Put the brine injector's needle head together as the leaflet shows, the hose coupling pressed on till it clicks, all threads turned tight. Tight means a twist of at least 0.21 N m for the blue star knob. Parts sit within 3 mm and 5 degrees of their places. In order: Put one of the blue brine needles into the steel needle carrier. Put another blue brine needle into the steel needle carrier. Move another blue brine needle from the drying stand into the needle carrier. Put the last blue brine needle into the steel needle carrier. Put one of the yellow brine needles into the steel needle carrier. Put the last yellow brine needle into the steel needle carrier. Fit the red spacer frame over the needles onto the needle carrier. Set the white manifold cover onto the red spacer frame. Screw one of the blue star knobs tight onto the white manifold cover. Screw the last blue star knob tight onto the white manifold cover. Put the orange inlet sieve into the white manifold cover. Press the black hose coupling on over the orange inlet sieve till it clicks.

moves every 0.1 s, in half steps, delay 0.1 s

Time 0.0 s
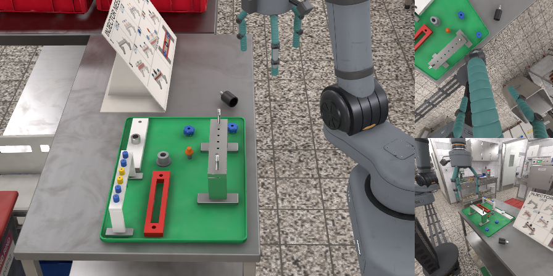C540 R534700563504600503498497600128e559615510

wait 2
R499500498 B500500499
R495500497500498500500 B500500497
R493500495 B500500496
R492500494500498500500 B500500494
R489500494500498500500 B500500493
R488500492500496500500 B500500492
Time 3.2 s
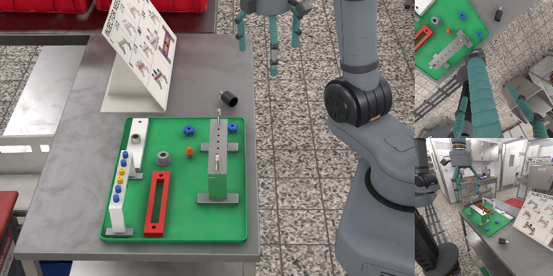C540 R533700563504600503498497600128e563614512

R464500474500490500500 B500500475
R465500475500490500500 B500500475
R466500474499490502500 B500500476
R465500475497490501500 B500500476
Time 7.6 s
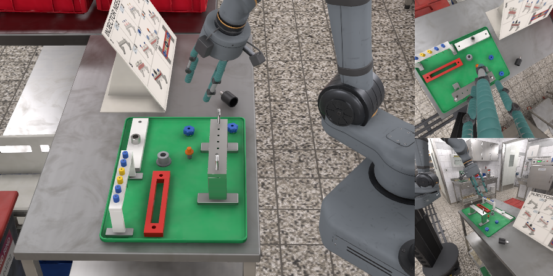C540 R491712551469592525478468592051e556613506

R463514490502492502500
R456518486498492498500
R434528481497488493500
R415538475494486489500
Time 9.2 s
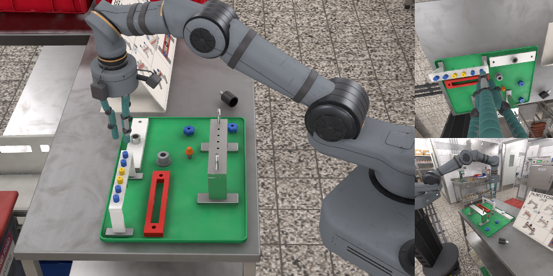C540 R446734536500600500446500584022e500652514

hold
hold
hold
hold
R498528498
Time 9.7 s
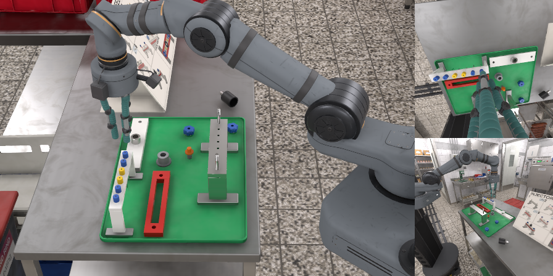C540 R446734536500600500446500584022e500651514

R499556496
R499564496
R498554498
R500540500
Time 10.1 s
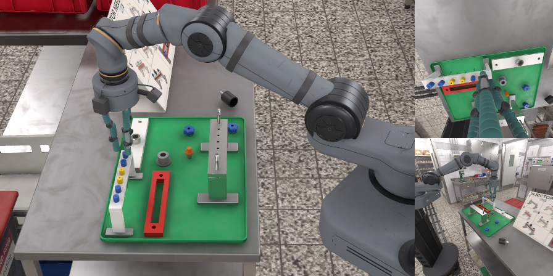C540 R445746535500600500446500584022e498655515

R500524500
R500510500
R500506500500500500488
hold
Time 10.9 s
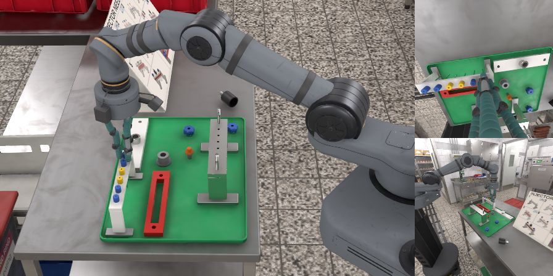C540 R446749535500600500446500584013e498657515

hold
hold
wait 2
R500472502502500500500
R500438502
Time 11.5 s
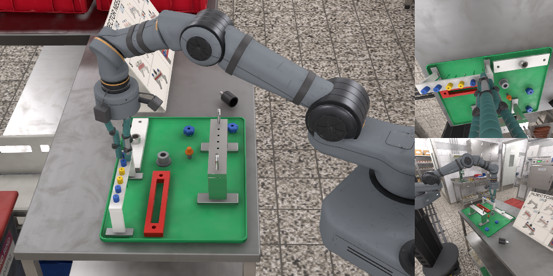C540 R445747535500600500446500584013e498655515

R500412498502500502500
R502404498501500504500
R506400499
R514404498502500502500
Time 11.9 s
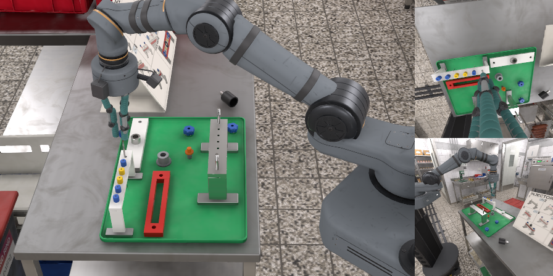C540 R446726535497600501446497584013e502647513

R540424493502498500500
R571446488500496500500
R592470483498494498500
R600490483499494496500
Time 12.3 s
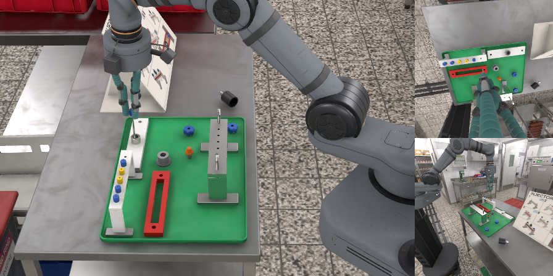C540 R459714533495600502444496583013e516631510

R598506482499494496500
R598512482497494495500
R601516481497494493500
R600516483499494494500
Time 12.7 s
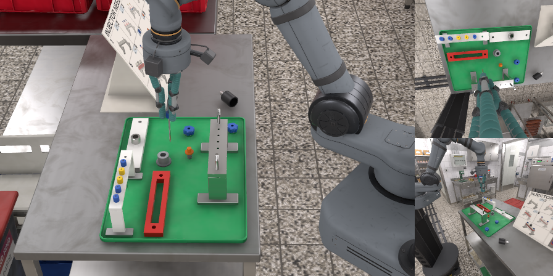C540 R480716530497600501440498580013e532620507

R596520484499494496500
R590522483497494495500
R571522488
R544518493499498496500
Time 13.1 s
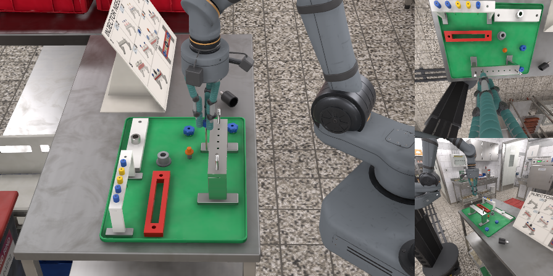C540 R499720526499600500437499578013e545615505

R521510497
R504504499
hold
R500500500
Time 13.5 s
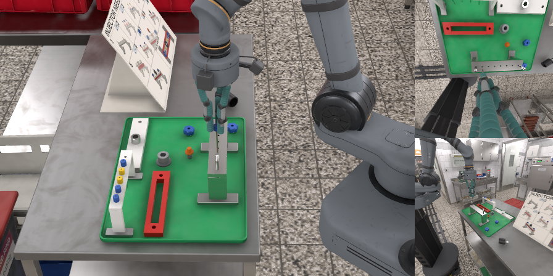C540 R501721526501600500437500578013e546615505

R500502500
R498516500
R498530502
R498532502
R500528500500500502500
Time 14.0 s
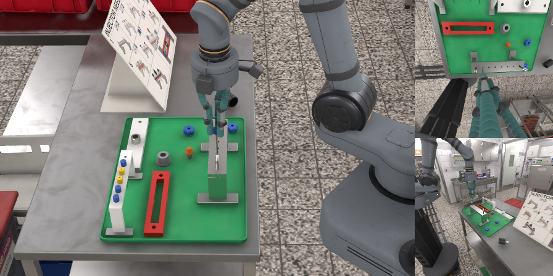C540 R501726526501600500437501577013e543616506

R500530500
R502538500
R500552500
R500562500
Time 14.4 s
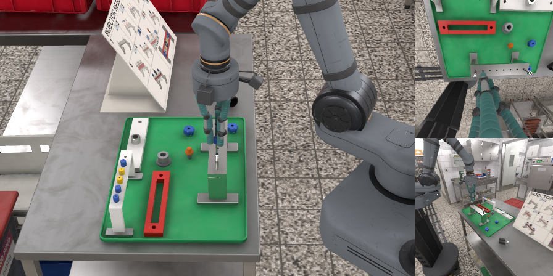C540 R501733526500600500437500577013e538618509

R500564500
R500556498
R500534498
R500510500
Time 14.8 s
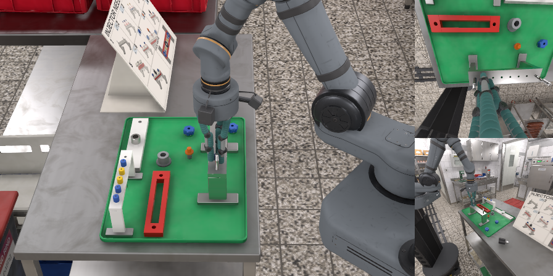C540 R501746526500600500437500577013e530622512

hold
hold
R500504500500500500510
R500504500500500500507
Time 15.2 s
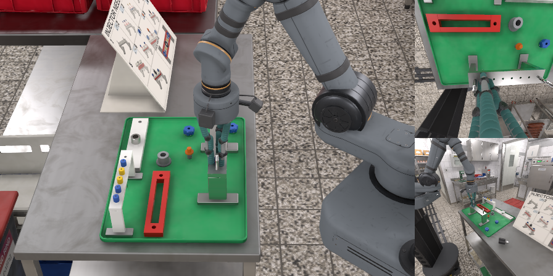C540 R501746526500600500437500578013e530622512

hold
hold
hold
hold
R500470500
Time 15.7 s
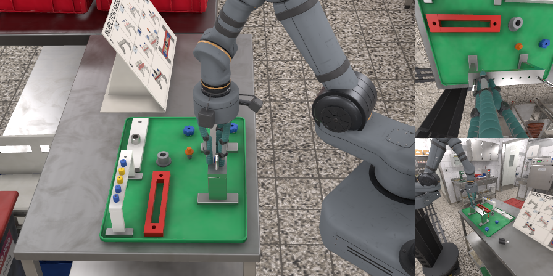C540 R501746526500600500437500578019e531622512

R498430500504500503500
R486400502511500516500
R471396501517502529503e592458435
R439418502520504538500
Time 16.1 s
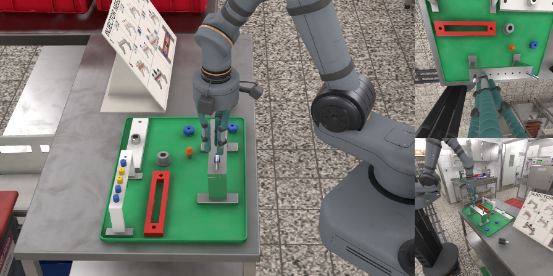C540 R499731526492600505437491577020e546615503

R406452504518504538500
R390492505510504526500
R390520505500506512500
R394536504494506499500
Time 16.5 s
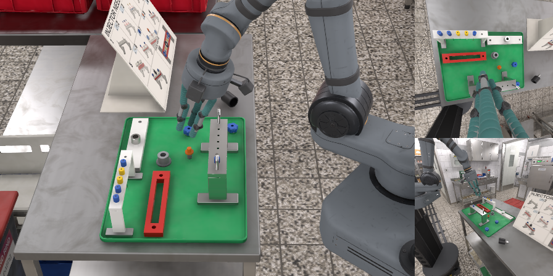C540 R480723527470594515444470578023e540616500

R400542503490506488500
R410544503487504480500
R420540503486504475500
R429536502486504475500
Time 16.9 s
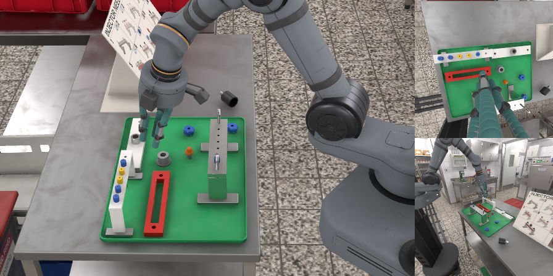C540 R459732528483598508445483582023e516629506

R439532502489504480500
R443528500493504483500
R455520500496502489500
R478510500499502496500
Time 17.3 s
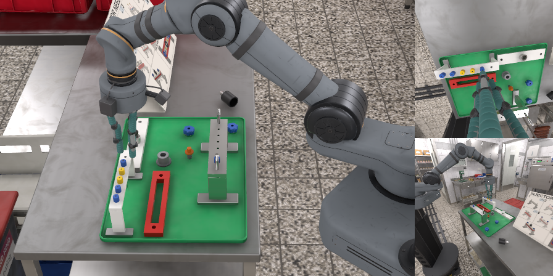C540 R447739528500600501446499584023e499649509

R494500501
hold
R500498502500500502500
hold
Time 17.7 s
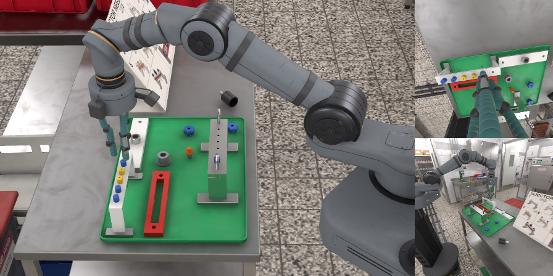C540 R445740528500600500447500585023e499650509

R498500500
R498506500
R498522500
R498536500
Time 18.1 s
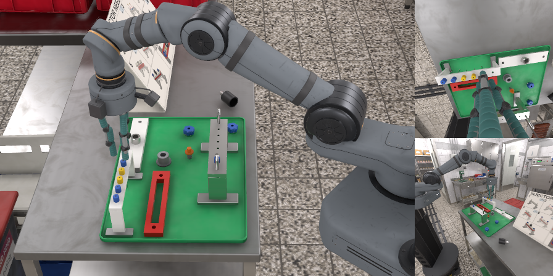C540 R445741528500600500446500584023e498651509

R498540500
R500532500
hold
hold
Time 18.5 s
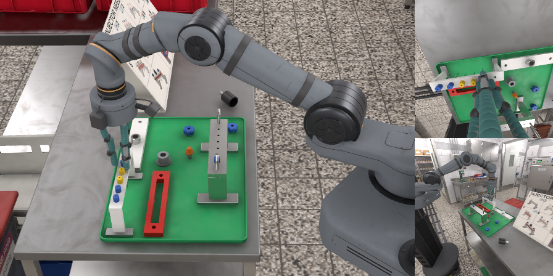C540 R445748528500600500446500584023e497653510

R500500500
R500500500500500500486
hold
hold
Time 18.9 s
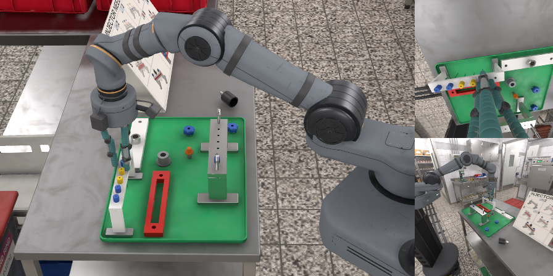C540 R445748528500600500446500584017e497653510

R498500500
hold
hold
R500500500500500500496
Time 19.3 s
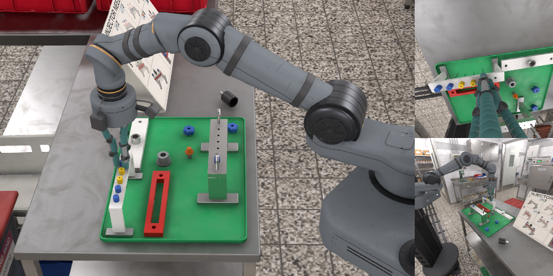C540 R445748528500600500446500584013e497653510

R500500500500500500504
hold
hold
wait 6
R502468500
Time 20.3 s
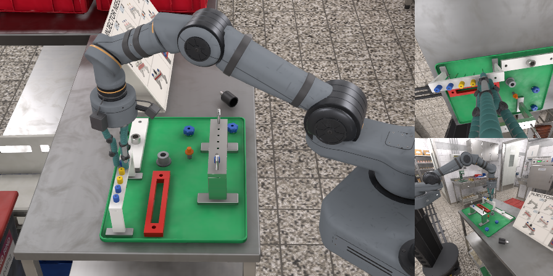C540 R445748528500600500447500584013e497653510

R502432500500500502500
R502406498
R502400498
R508398501502500500500
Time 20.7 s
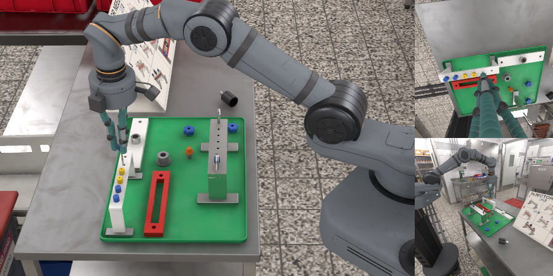C540 R445730528499600500447499584013e501646509

R517404507502502500500
R545426522500506500500
R573454537498510498500
R591480548498512498500
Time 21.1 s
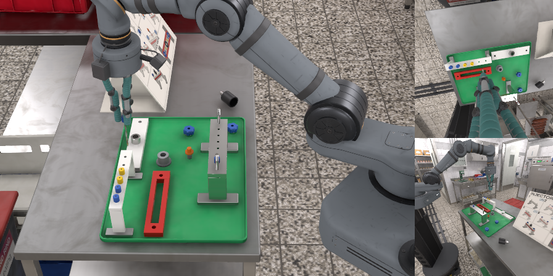C540 R454714532498600501450498587013e510636510

R595498549498514498500
R596512547498514498500
R594516546500514498500
R592518546500514498500
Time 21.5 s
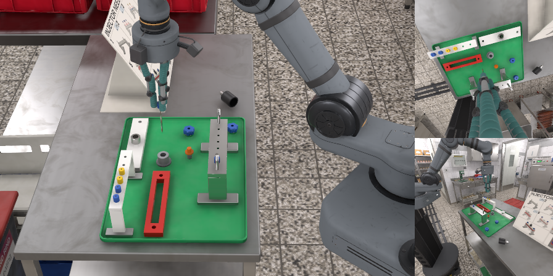C540 R474716543498600501459499591013e525626514

R592518546498514498500
R592518546498514498500
R592518546498514498500
R584516541500512498500
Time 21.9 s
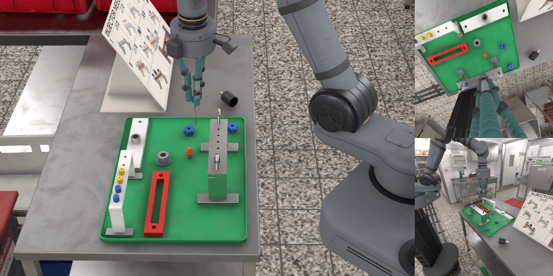C540 R494719553499600500469500595013e536621519

R569512534500510498500
R541508521
hold
hold
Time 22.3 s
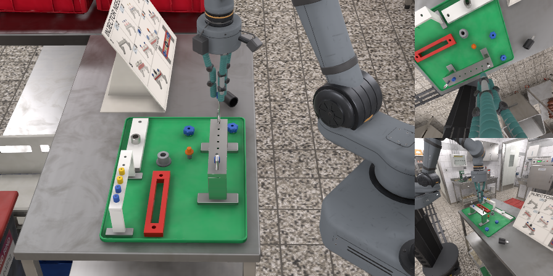C540 R503721558499600500473500596013e542620521

hold
hold
hold
R498514500
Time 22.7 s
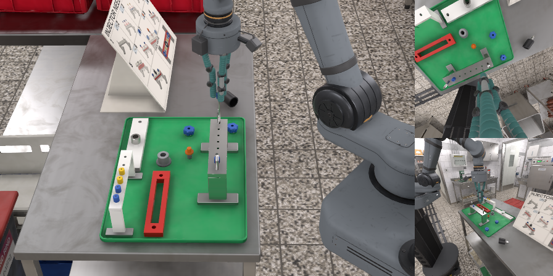C540 R503721557500600500473500596013e541620521

R496528499
R496532499e484508501
R498528500
R498530500
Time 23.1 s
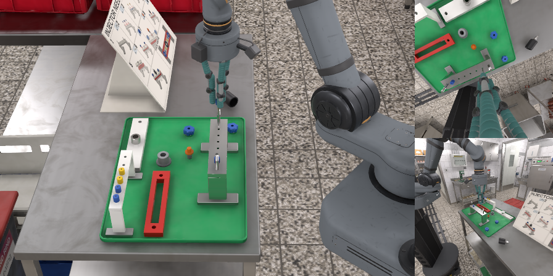C540 R502727557500600500473500596013e538622522

R500538500
R500552502
R500562502
R500564500
